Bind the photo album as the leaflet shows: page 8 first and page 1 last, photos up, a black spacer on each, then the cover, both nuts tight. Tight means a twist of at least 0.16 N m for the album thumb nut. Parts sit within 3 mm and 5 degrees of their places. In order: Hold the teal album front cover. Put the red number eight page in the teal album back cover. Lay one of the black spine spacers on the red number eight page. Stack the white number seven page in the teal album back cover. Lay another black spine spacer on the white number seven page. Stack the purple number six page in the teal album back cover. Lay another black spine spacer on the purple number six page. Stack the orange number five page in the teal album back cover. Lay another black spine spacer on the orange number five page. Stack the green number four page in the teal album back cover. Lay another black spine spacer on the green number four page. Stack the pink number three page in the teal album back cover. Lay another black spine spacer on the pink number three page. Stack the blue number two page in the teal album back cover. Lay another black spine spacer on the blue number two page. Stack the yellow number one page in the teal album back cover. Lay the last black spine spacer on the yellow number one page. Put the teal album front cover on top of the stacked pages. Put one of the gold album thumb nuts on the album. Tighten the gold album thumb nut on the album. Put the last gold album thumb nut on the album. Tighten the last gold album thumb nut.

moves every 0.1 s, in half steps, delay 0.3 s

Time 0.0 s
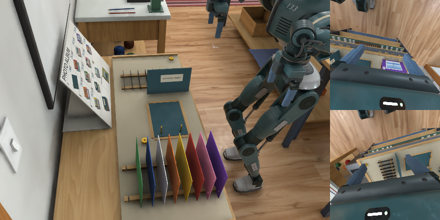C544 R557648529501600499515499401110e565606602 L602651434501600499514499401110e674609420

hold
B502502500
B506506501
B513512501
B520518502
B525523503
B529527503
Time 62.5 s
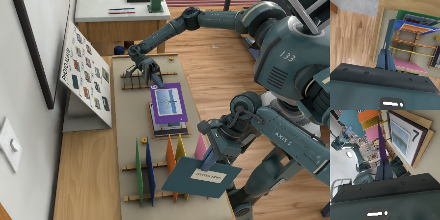C544 R506694485557523421494597525001e536652558 L536664364466592480482515597004e612626329

hold
R501500492
R504502482500502500500
R507504479
R505506480
R502510486
R501514494
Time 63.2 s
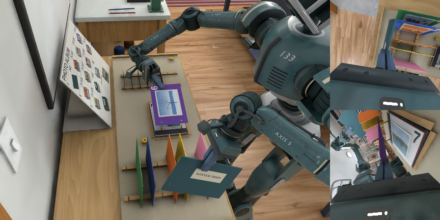C544 R507694482557524421494597525001e536652557 L536664364466592480482515597004e612626329

R500514500
R500514500
R500508500
hold
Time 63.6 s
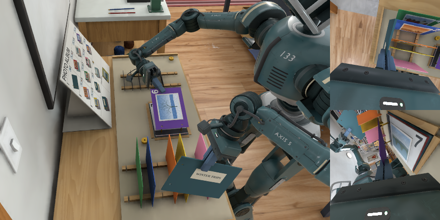C544 R507697480557523421494597525001e536654556 L536664364466592480482515597004e612626329

R500500500
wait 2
R500506500502500500500
R500514500
R502520498502500500500
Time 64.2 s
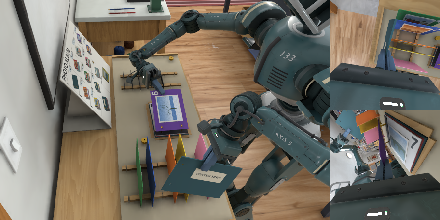C544 R507698480556524421494597525001e536654555 L536664364466592480482515597004e612626329

R502522498
R500514500502500500500
R500506500502500500540
R500502500500500500540
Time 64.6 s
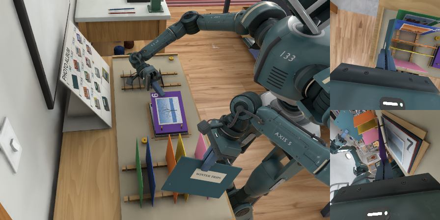C544 R507702480556525421494596526001e536656554 L536664364466592480482515597004e612626329

R500500500500500500540
R500500500500500500540
R500500500500500500540
R500500500500500500536
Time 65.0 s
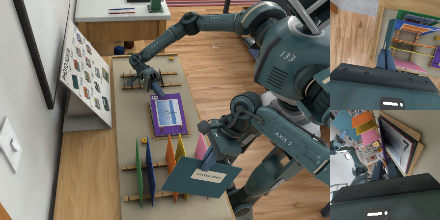C544 R507703480556526421494596527024e535656554 L536664364466592480482515597004e612626329

hold
hold
hold
hold
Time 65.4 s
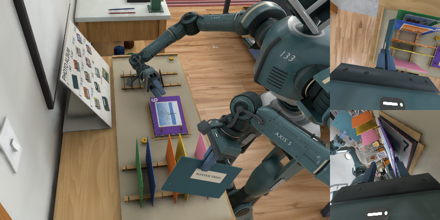C544 R507703480556526421494596527060e535656554 L536664364466592480482515597004e612626329

R500500502
R498496512
R496490526500500500460
R493478537500500502460
R492466543500498502460
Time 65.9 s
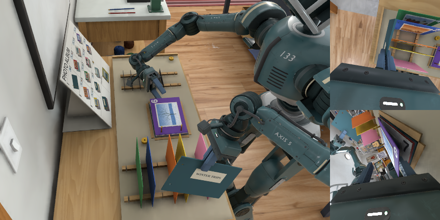C544 R507703480556526421494596527069e536656554 L536664364466592480482515597004e612626329

R494460542503492508460
R499464540507486519466
R502480543510476530500
R504498545513468538500e497464508
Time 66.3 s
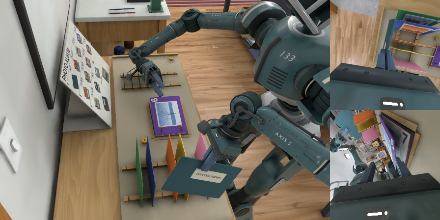C544 R506697488557527422492596527047e537652559 L536664364466592480482515597004e612626329

R504510547514464542500e499466508
R503516549516462547500e506470515
R503518549516462547500e511474520
R501516549516462547500e517472525
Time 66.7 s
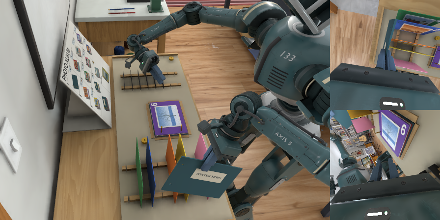C544 R506694498561548437463588531017e537644562 L536664364466592480482515597004e612626329

R499514550516462547500
R497514548516464547500
R497512548516462547500
R497512548516462547500
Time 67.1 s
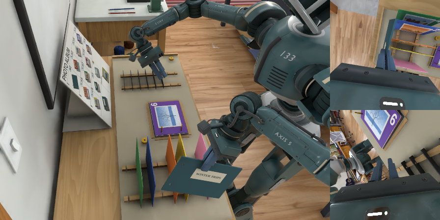C544 R507698509553575462427564524017e541638567 L536664364466592480482515597004e612626329

R495512548516462547500
R494512546516464545500
R493514539514468542500
R495520534511472536500
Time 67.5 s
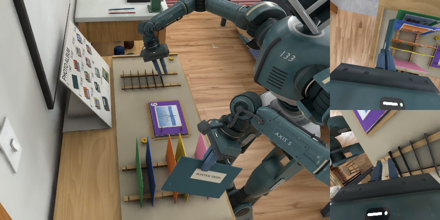C544 R507701519530594485405531505017e548635575 L536664364466592480482515597004e612626329

R499528522507480523500
R498530512505490511500
R497518504
R500508500500500500500
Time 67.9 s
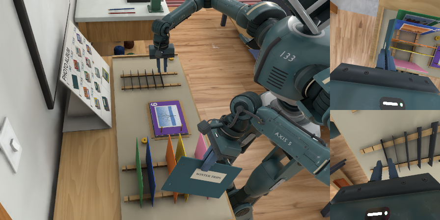C544 R506705528503600499401502484017e556635580 L536664364466592480482515597004e612626329

hold
hold
hold
R500510502
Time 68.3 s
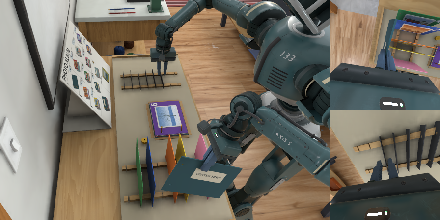C544 R505708528500600500402500481017e556635580 L536664364466592480482515597004e612626329

R500522502
R500530500
R502530500
R500518500
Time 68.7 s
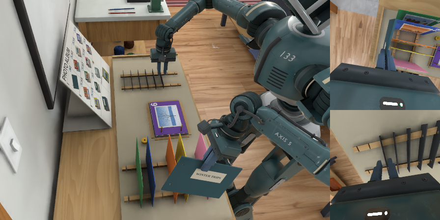C544 R505710529500600500402500481017e555636580 L536664364466592480482515597004e612626329

R500508500
hold
hold
R500498500500500500482
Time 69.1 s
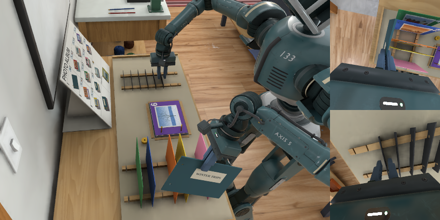C544 R505715529500600500402500482017e555637579 L536664364466592480482515597004e612626329

hold
hold
hold
hold
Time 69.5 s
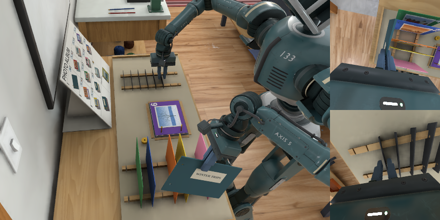C544 R505715529500600500402500482005e555637579 L536664364466592480482515597004e612626329

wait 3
R502502500
hold
hold
R502482500
R502462498500502498500
R504450484497508494500
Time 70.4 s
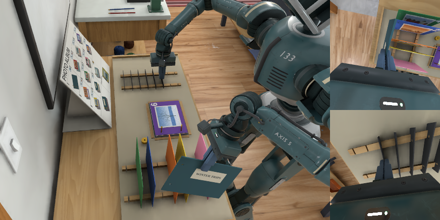C544 R505715529500600500402500482001e555637579 L536664364466592480482515597004e612626329

R504448468491518489500
R505464446485530480500e474492482
R508484426480540471500e463498473
R511492417478546467500e460502468
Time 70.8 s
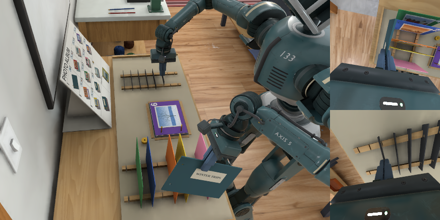C544 R506706526503600498401503486001e554635579 L536664364466592480482515597004e612626329

R512494415478546467500e468510471
R512494413476546468500e475514476
R512496413476548468500
R512496415476548466500
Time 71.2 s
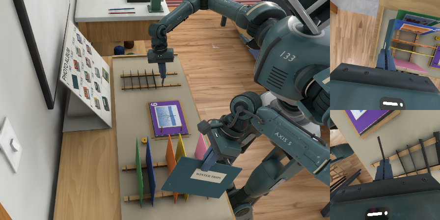C544 R508702510521595479404525515001e546636573 L536664364466592480482515597004e612626329

R512496415476546466500
R512494413476546468500
R512494415476546468500
R512494415476548468500
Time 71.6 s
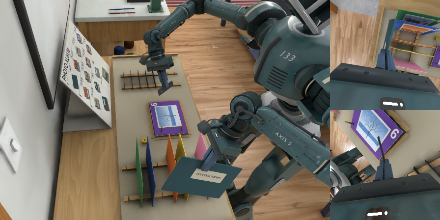C544 R511701490532582453425552540001e542640568 L536664364466592480482515597004e612626329

R512494413476548466500
R511494417476546468500e495520489
R511498417478544471500
R510504429485532480500
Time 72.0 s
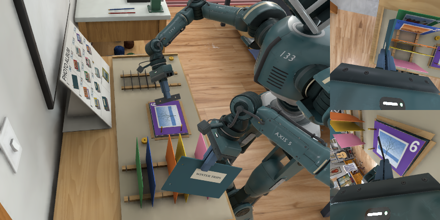C544 R513700471528564428458575550001e541646566 L536664364466592480482515597004e612626329

R510512443490520486500
R508518459495510493500
R506518471498504500500
R504510484
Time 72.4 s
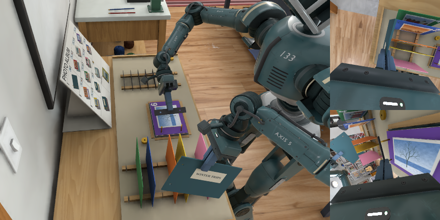C544 R515700454517548414488588547001e539651562 L536664364466592480482515597004e612626329

R503504496
hold
hold
hold
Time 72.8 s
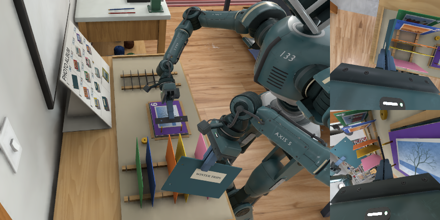C544 R516703449515546413491589545001e538653560 L536664364466592480482515597004e612626329

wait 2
R499502492
R500502482
R503504478
R503508480
R502512488
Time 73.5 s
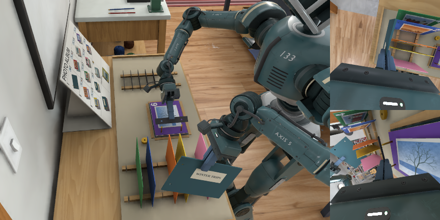C544 R516704447515546413491589545001e537653558 L536664364466592480482515597004e612626329

R501516496
R500516500
R500512500
R500510500
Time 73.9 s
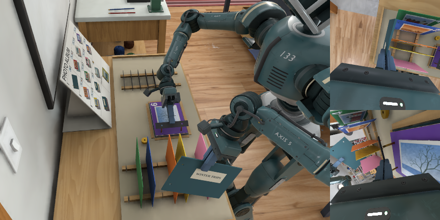C544 R516706444515546413491589546001e536655556 L536664364466592480482515597004e612626329

hold
hold
hold
hold
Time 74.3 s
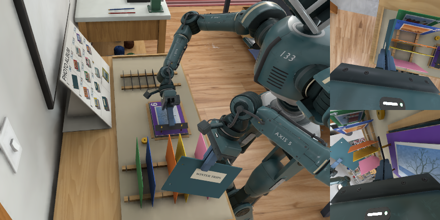C544 R516708444515546413491589546001e536656555 L536664364466592480482515597004e612626329

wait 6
R500506500
R500514500502500500500
R500518500504500501500
R500522500506500499510
R500518500504500499507
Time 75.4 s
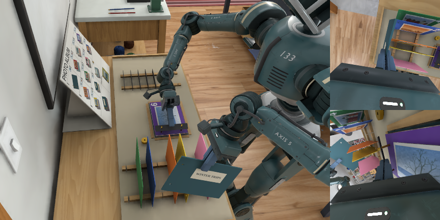C544 R516709444515547413490589546001e536656555 L536664364466592480482515597004e612626329

hold
hold
R500498500
R499492508
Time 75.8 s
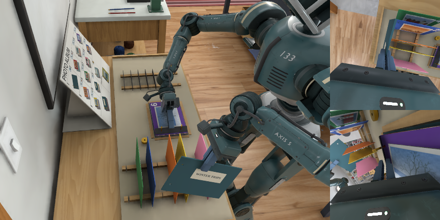C544 R516712444515548414491588548006e536657554 L536664364466592480482515597004e612626329

R498482518500500502514
R495464524499498504500
R493450521499496506500
R493448507496490516500
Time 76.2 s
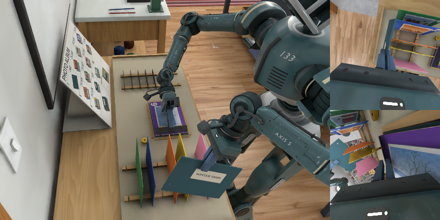C544 R516710446515549414490587548007e537656556 L536664364466592480482515597004e612626329

R495454493494484527500
R493468479490480541500
R492482469489474549500
R493488465489472553500
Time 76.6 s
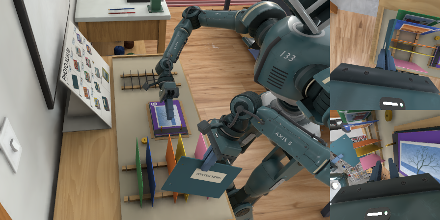C544 R515699448515548414476586544020e537651559 L536664364466592480482515597004e612626329

R493488465488472555500
R492490467488472555500
R494490467489472553500
R495490465487472553500
